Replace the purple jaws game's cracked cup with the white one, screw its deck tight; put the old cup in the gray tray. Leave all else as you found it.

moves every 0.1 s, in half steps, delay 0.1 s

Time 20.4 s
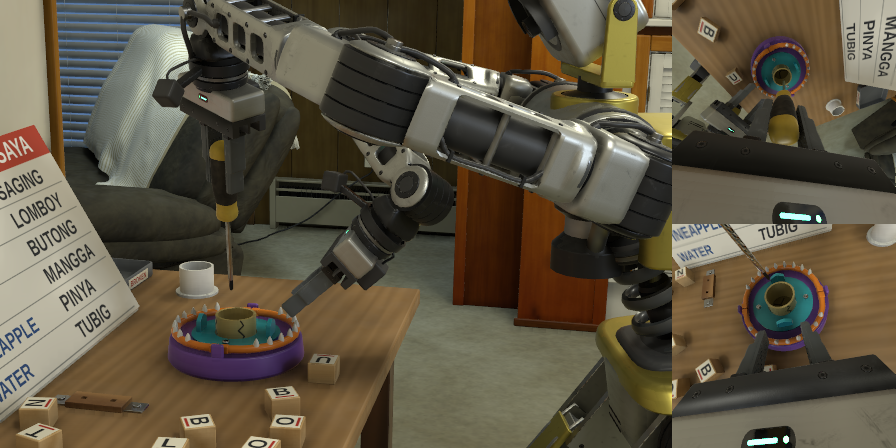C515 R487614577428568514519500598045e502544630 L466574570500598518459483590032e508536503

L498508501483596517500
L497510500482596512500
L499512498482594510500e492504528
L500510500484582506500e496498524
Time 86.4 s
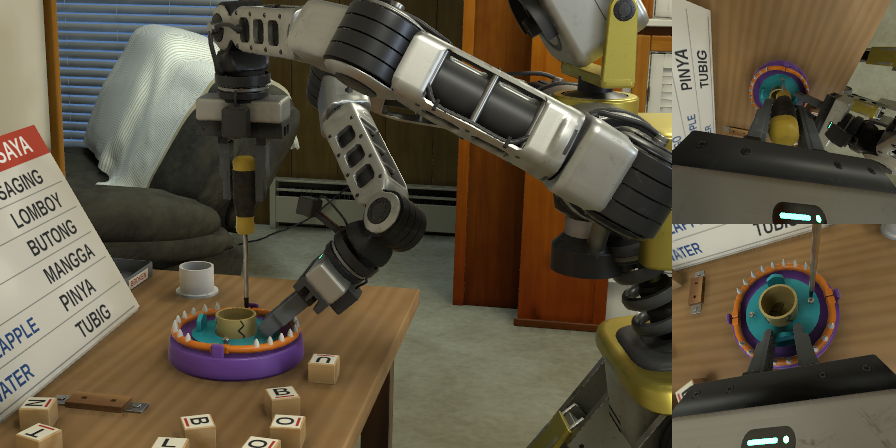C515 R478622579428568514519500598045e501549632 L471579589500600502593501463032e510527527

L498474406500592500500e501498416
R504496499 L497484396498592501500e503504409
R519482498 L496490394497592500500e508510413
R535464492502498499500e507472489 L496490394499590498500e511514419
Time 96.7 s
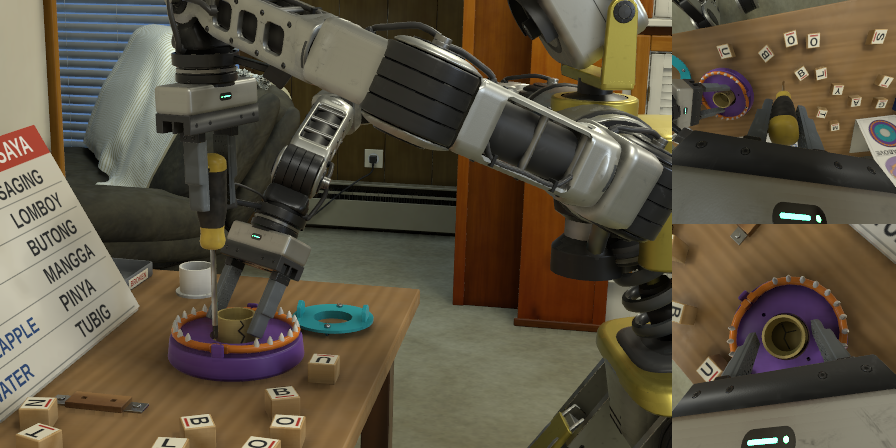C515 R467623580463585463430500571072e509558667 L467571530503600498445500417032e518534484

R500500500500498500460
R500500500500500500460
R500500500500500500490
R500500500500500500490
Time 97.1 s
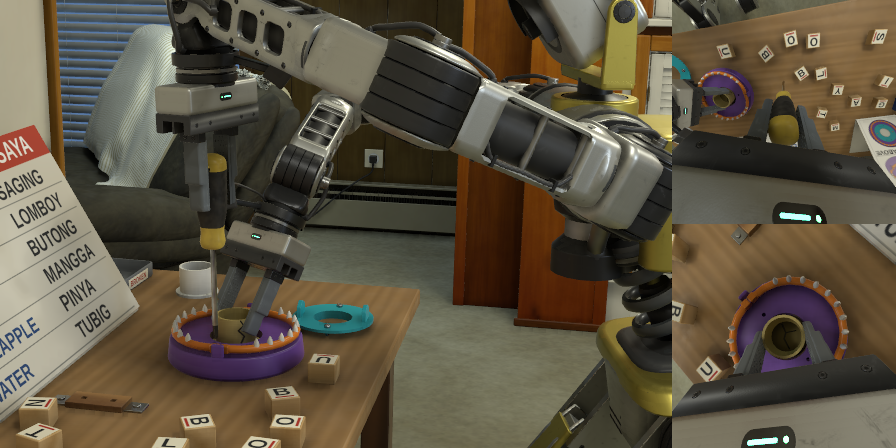C515 R467623580463585463429500571050e509558667 L467571530503600498445500417032e518534484

R500500500500500500490
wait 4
R500482500
R498464501
R496444508500502500500
R493436519500506500500
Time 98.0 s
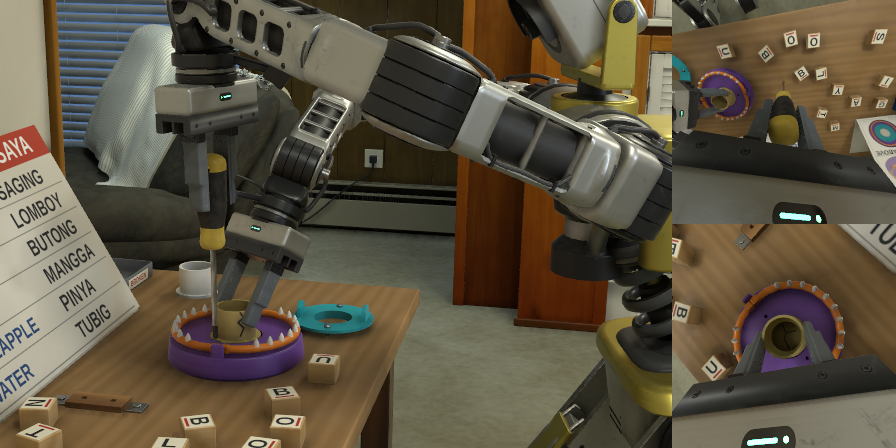C515 R467615581463585463430500571050e509555668 L467571530503600498445500417032e518534484

R477454550502514499500
R461482582503520497500
R454498598500524497500e532498549
R454500598500524497500e533500546
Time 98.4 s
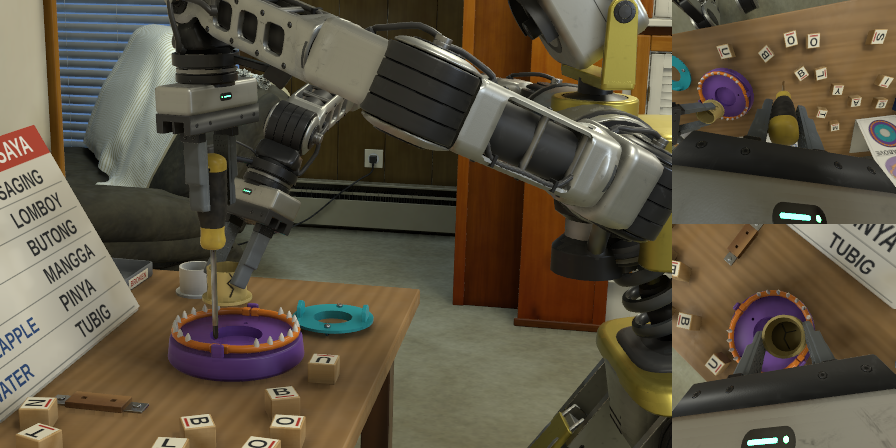C515 R461609594460586469438500578050e515553677 L467571530503600498445500417032e518534484

R453500596502524499500e527498532
R448502595503526500500
R442500592503526500500
R439500589502526499500
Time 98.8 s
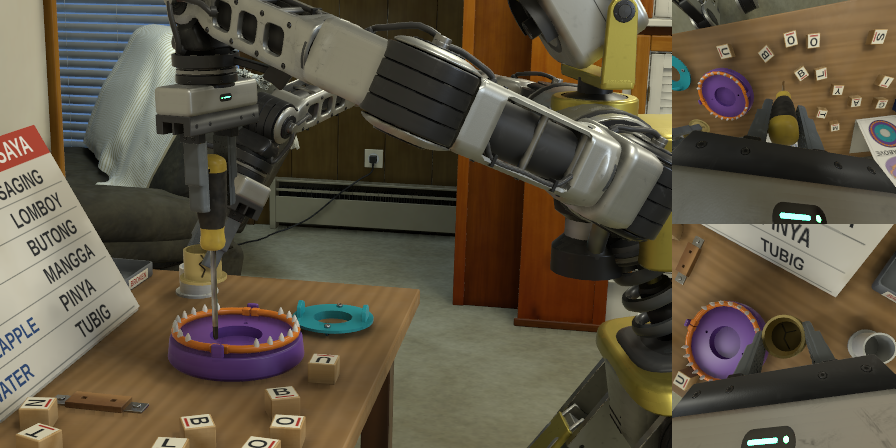C515 R450609615456587477454500589050e520553683 L467571530503600498445500417032e518534484

R433500582500524500500
R427500578501524502500
R425500575501526502500
R423500574500526503500
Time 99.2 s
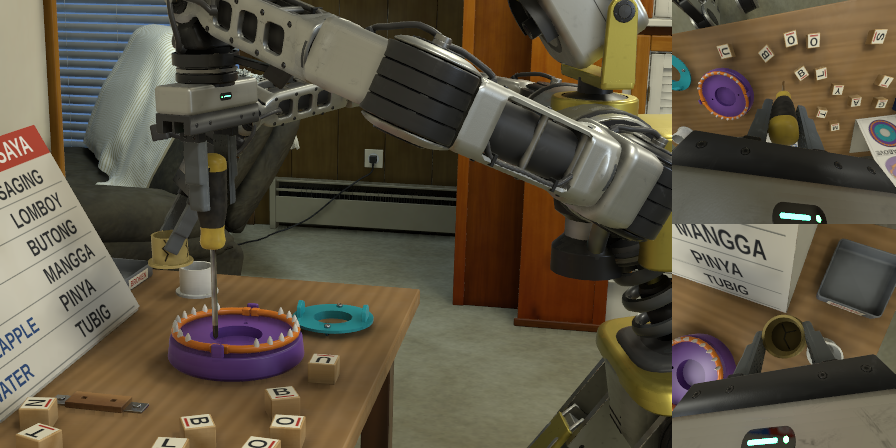C515 R435609633453587486472500596050e519555682 L467571530503600498445500417032e518534484

R422500575500524503500
R422500575501524504500
R422502572501524504500
R427508566501522504500
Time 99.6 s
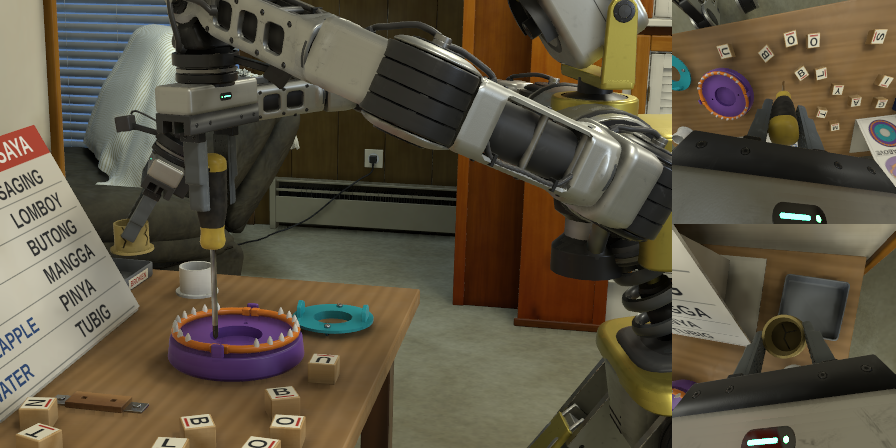C515 R416610652449586496492500600050e513558674 L467571530503600498445500417032e518534484

R453522544501516504500
R478532521
R492522506501502502500
R497508500
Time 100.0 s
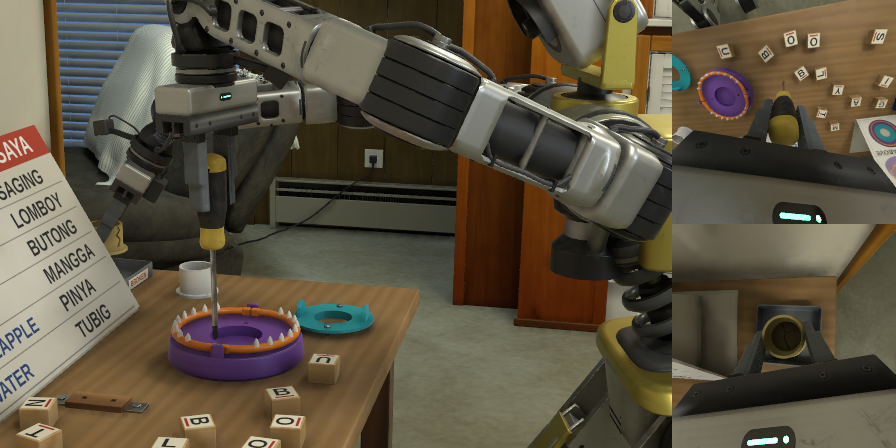C515 R409615659448585500500500600050e509562669 L467571530503600498445500417032e518534484

hold
hold
R500516497
R500534497
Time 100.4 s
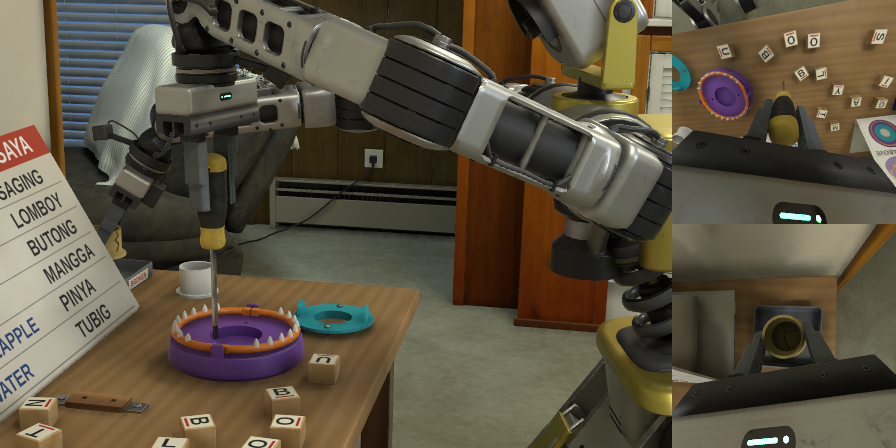C515 R409616658448585501500499600050e509562668 L467571530503600498445500417032e518534484

R500540500
R500536500
R500528500
R500522500
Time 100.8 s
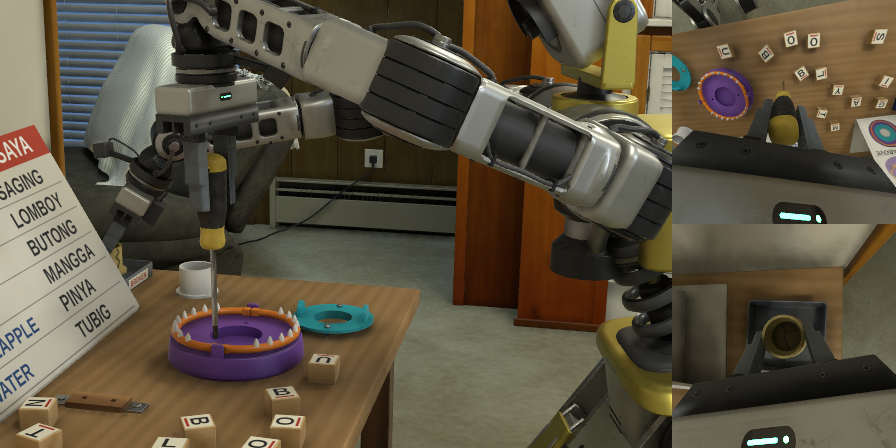C515 R409624658448585501500499600050e509566667 L467571530503600498445500417032e518534484

R500510500
hold
hold
R500502500500500500522
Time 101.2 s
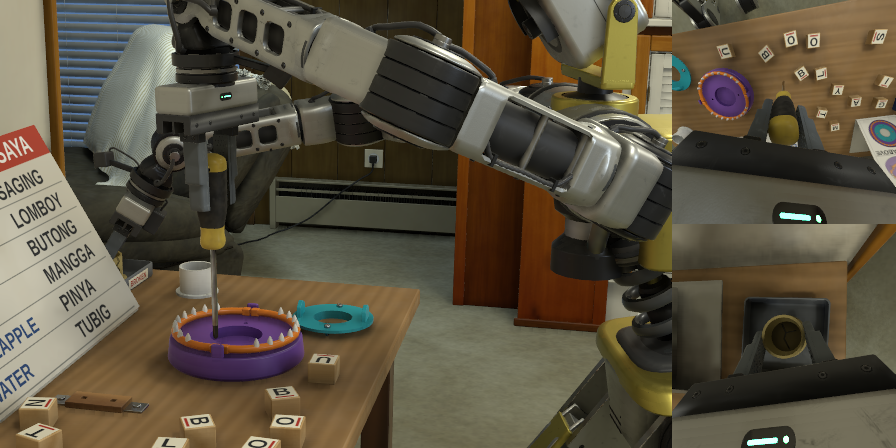C515 R409625658448585500500499600050e509567667 L467571530503600498445500417032e518534484

hold
hold
hold
R500486500
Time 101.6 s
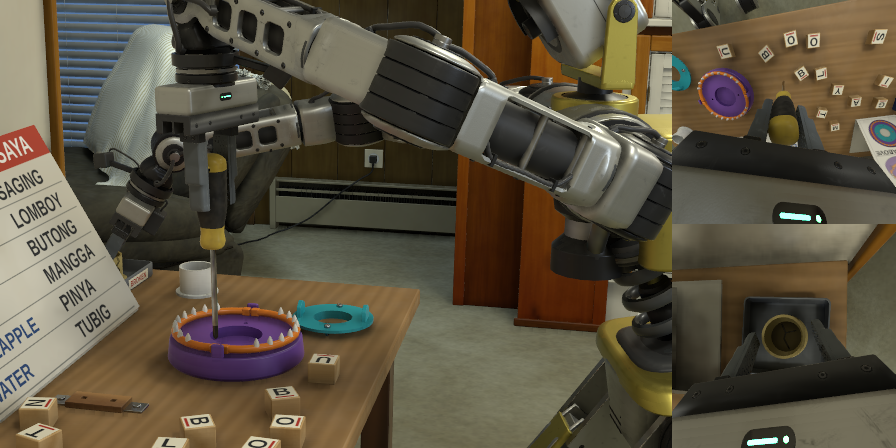C515 R409626658448585500500499600072e509567667 L467571530503600498445500417032e518534484

R500464500
R509448498497506497500
R523444494492512491500
R536458491490518485500e509460514
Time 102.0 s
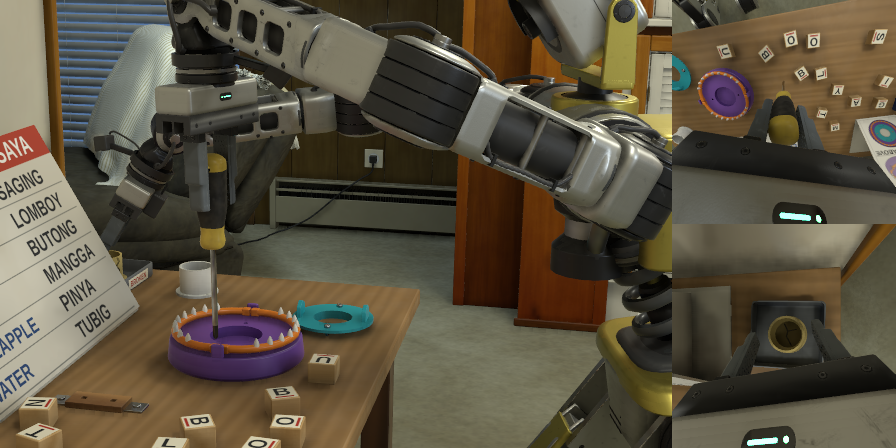C515 R412615657452587500506503600072e510562670 L467571530503600498445500417032e518534484

R544480490488524482500e507470512
R548498489488526479500
R548506489488526479500
R548504486489526480500
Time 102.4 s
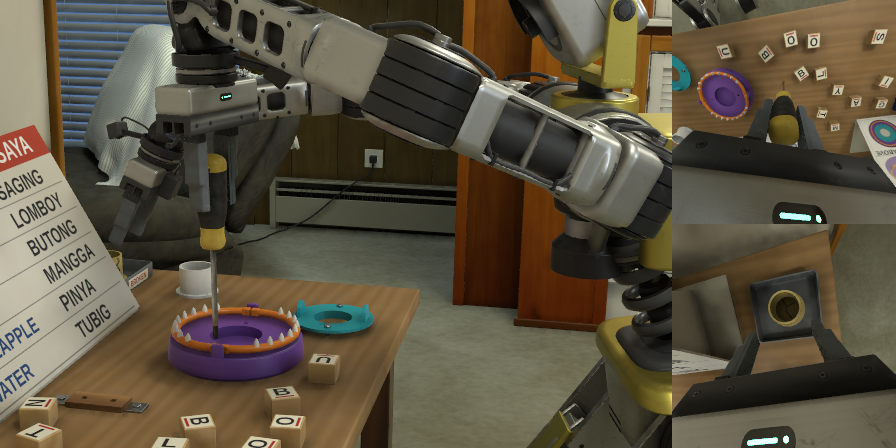C515 R423614655465594500527510596072e511557672 L467571530503600498445500417032e518534484

R549504488491526479500
R548504489492526478500
R547504487493528479500
R548504486493528479500
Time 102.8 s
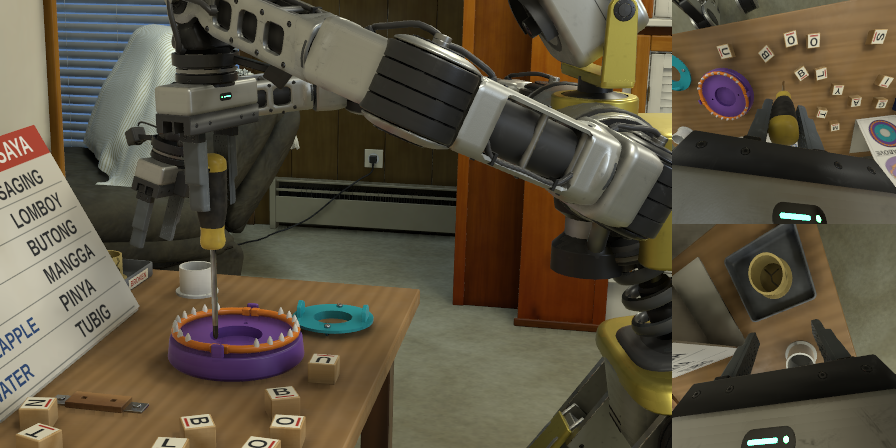C515 R432615652478598500545510589072e513555674 L467571530503600498445500417032e518534484

R549504488493528479500
R548504489496528480500
R548504489499526480500
R542502488499522483500
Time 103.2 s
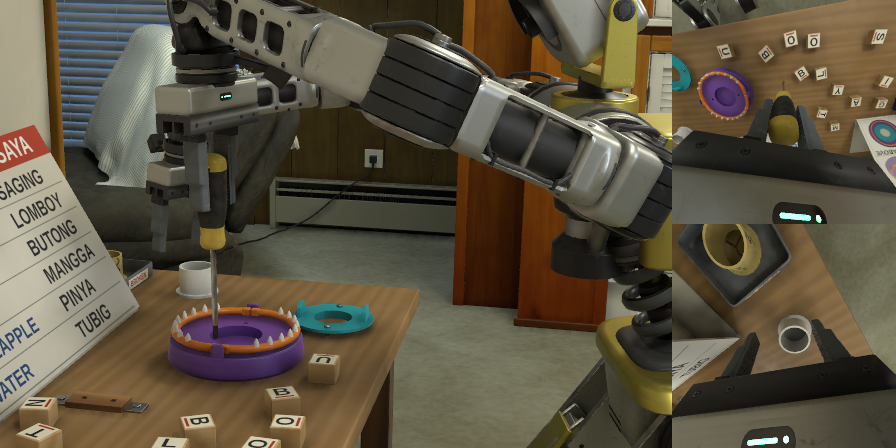C515 R443616650493600500564504577072e514555675 L467571530503600498445500417032e518534484

R530502493499518486500
R517500496500512490500
R507500496
R502500499
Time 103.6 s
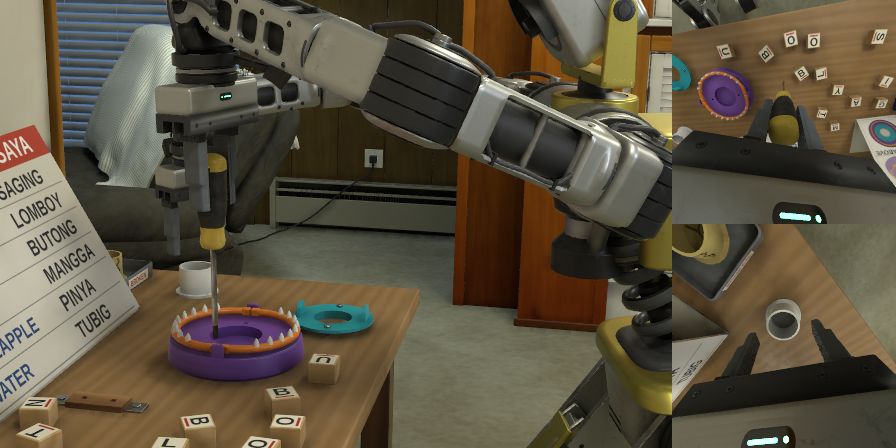C515 R447616648500600500571500571072e514554676 L467571530503600498445500417032e518534484

hold
hold
R499516498
R499532498
R499540498498500501500
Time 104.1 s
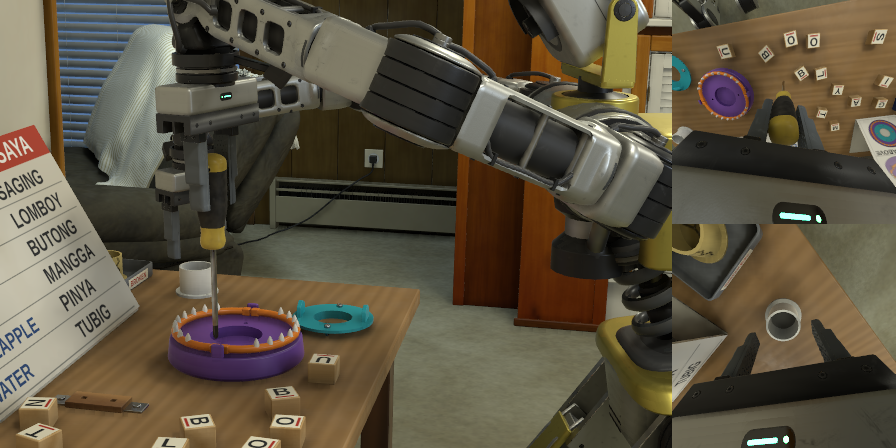C515 R447619648500600500571499571072e513556675 L467571530503600498445500417032e518534484

R500538497
R502532499
R500526500
hold
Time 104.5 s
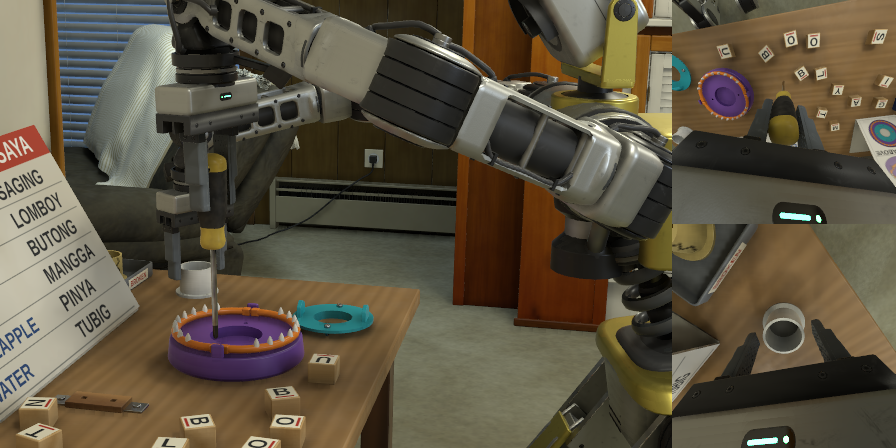C515 R447626648500600500571500571072e513559675 L467571530503600498445500417032e518534484

R500504500
hold
R500500500500500500460
R500500500500500500460
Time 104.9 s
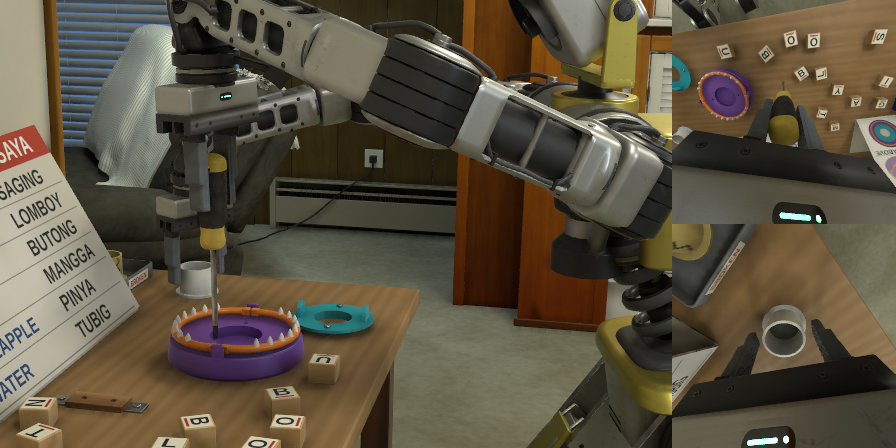C515 R447627648500600500571501571051e513560675 L467571530503600498445500417032e518534484

R500500500500500500460
R500500500500500500490
R500500500500500500490
R500500500500500500490
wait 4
R500474500
R500446497
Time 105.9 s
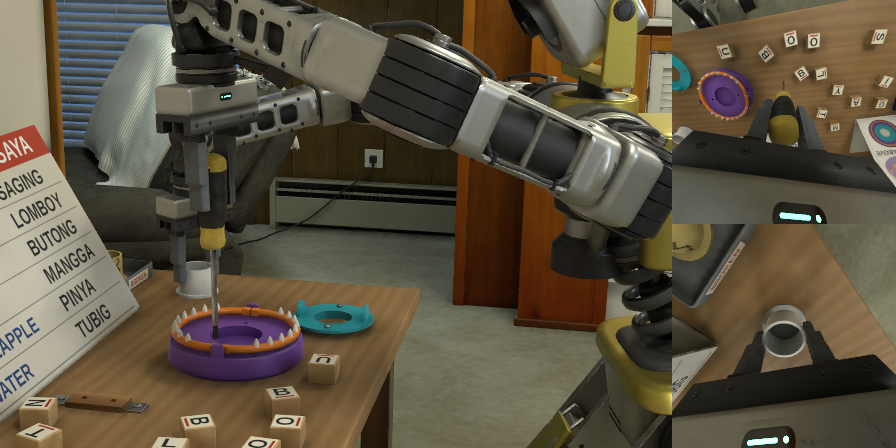C515 R447625648500600500571500571051e513559675 L467571530503600498445500417032e518534484

R504424483
R512420464
R522446432
R530482408e488476476
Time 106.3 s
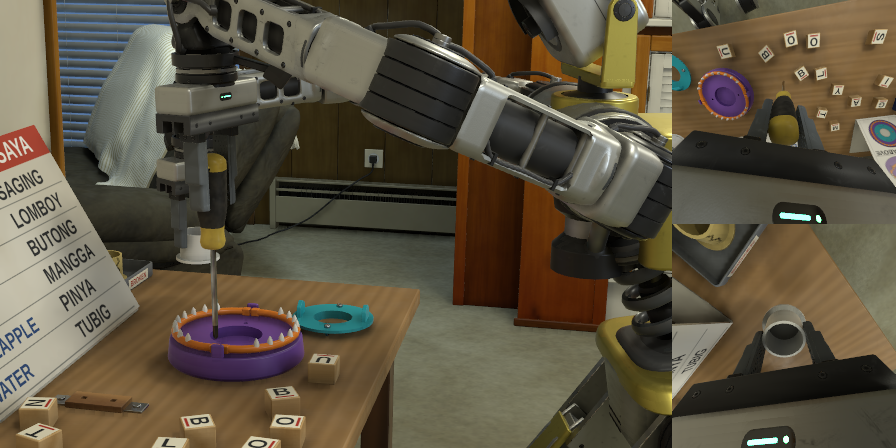C515 R451610637499600500571501571051e513552674 L468571530503600498445500417032e518534484

R532500398e482486468
R534502397e482490466
R534502397e478492458
R532500398e476496452
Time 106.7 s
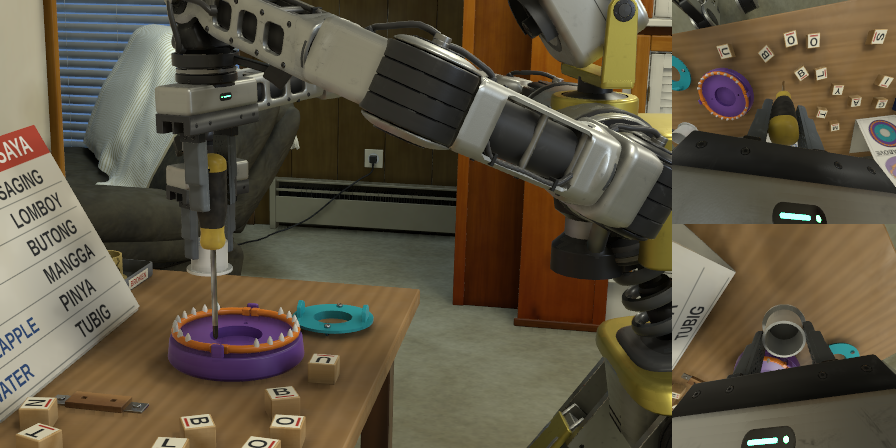C515 R457610617500600500571500571051e509549667 L467571530503600498445500417032e518534484

R534502397
R534502397
R532500398
R531502402500500500500
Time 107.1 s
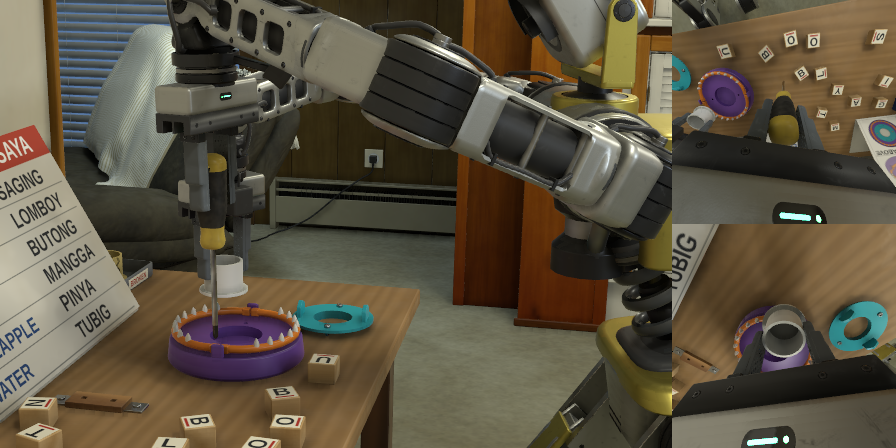C515 R465611591500600500571500571051e504549654 L467571530503600498445500417032e518534484

R526502421
R518500443
R510500471
hold
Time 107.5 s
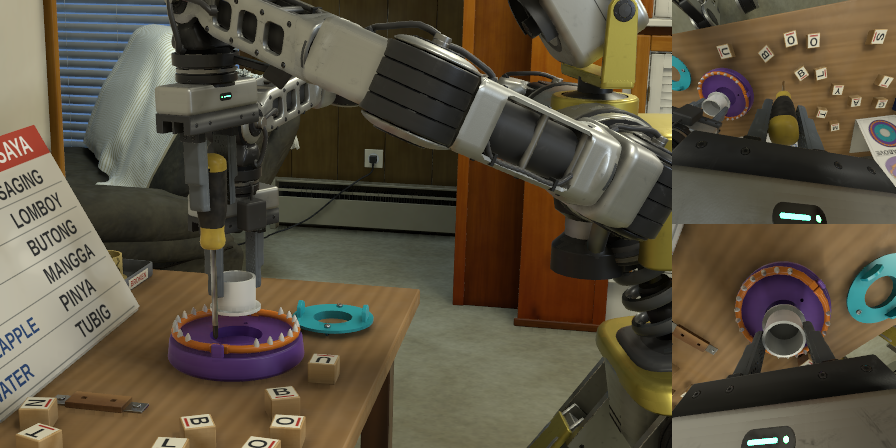C515 R469611581500600500571500571051e502548645 L467571530503600498445500417032e518534484

hold
hold
R500518500
R500538500
